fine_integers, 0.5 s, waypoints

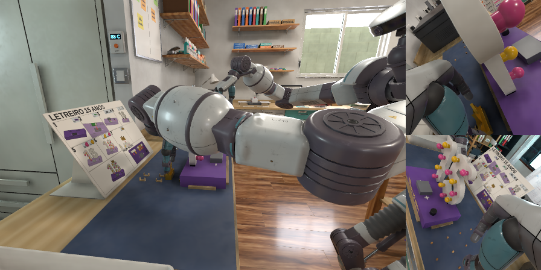R 700 -295 218, 2 0 -100, 77 64 1, 14, tips 22 34 153, 23 82 155, 9 54 92. L 884 86 71, 0 0 -100, -7 100 0, 44, tips 21 -14 153, 21 -102 154, 8 -55 93. Base. Camera 683 716 354, 12 -96 -27, -99 -13 0
70032,-29541,21758,13209,28314,105,1408,2151,3374,15293,2283,8227,15482,886,5416,9230,88359,8605,7067,-1130,31392,-20,4427,2150,-1366,15291,2135,-10209,15437,817,-5458,9275,0,0,0

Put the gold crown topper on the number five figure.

70031,-29526,21762,13208,28315,103,1411,2166,3346,15366,2259,8220,15478,883,5422,9246,88559,8799,3842,-1438,31235,69,4409,2077,-1407,15331,2174,-10265,15475,864,-5442,9286,-5,-6,-1
